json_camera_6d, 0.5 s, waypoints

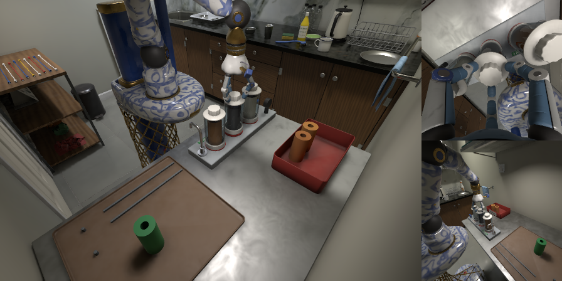R 85 -167 747, 4 75 66, -99 -8 15, 55, tips 0 -36 147, 30 18 146, -31 18 147. Base. Camera 582, -4 -74 -67
{"arm": {"position": [0.085, -0.167, 0.747], "rotation": [-0.167, 0.661, -0.732, -0.985, -0.083, 0.150], "gripper": 0.055, "thumb": [0.000, -0.036, 0.147], "index": [0.030, 0.018, 0.146], "middle": [-0.031, 0.018, 0.147]}, "base": [0.000, 0.000, 0.000]}

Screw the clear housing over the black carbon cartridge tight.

{"arm": {"position": [0.085, -0.167, 0.747], "rotation": [-0.214, 0.659, -0.721, -0.976, -0.114, 0.186], "gripper": 0.022, "thumb": [0.000, -0.023, 0.146], "index": [0.018, 0.010, 0.145], "middle": [-0.018, 0.010, 0.145]}, "base": [0.000, 0.000, 0.000]}
